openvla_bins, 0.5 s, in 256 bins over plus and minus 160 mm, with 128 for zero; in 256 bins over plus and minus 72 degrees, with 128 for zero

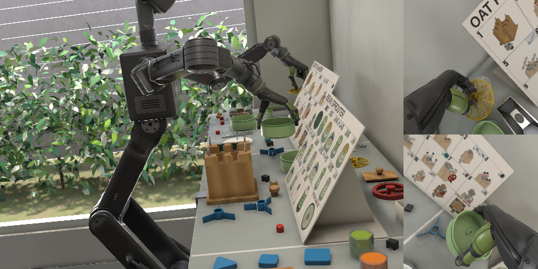R 254 -36 1770, 12 96 26, 99 -15 8, 96, tips 15 -16 121, 21 110 121, 4 109 125, -12 105 122, -28 103 103. L 422 -205 2262, 12 96 26, -97 5 26, 10, tips 15 -33 124, 24 -59 126, 6 -56 125, -10 -43 56, -22 -42 51. Base. Camera 583, -13 -96 -26

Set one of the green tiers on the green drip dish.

128 128 126 128 128 128 253 128 128 128 128 128 128 128 128 128 128 128 128 128 128 128 128 128 127 128 128 128 0 128 128 128 128 128 128 128 128 128 128 128 128 128 128 128 128 128 128
